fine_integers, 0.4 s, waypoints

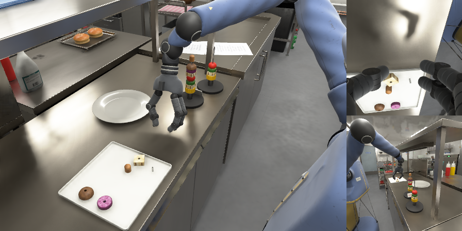R 615 61 974, -23 33 -92, -95 -29 13, 50, tips 0 -37 177, 15 35 178, -15 35 178. Base. Camera 55 542 1552, 59 -55 -59, -68 -74 1
61479,6065,97395,-23480,17918,5894,4960,0,-3692,17658,1517,3503,17826,-1517,3533,17829,0,0,0

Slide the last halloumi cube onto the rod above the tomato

61232,18691,93233,-26429,14485,5924,5001,0,-3750,17707,1517,3495,17832,-1517,3504,17854,6,-2,0
